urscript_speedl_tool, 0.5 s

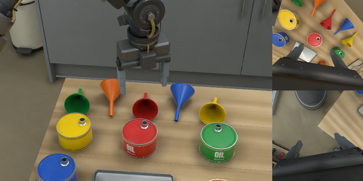R -318 631 323, 0 100 0, 73 0 68, 110. L 7 697 803, 0 100 -2, 96 1 29, 89. Camera 889, -1 67 75, 100 1 0

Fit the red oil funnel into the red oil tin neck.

speedl(in_tool([0.000, 0.000, 0.000, 0.00, 0.00, 0.00]), a=5) # right
rq_move(0) # right
speedl(in_tool([0.135, 0.047, 0.165, -0.01, -0.02, 0.52]), a=5) # left
rq_move(49) # left
